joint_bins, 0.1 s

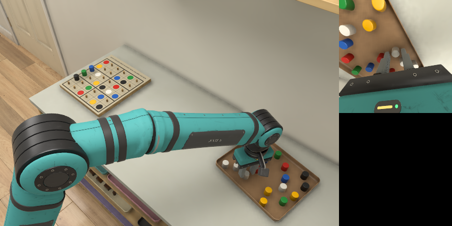R joints 3 20 93 0 66 -83, 832 -34 36, 0 0 -100, -99 16 0, 30. Camera 364 -394 886, 31 61 -73, 89 -45 0

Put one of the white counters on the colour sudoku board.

128 128 128 128 127 128 70
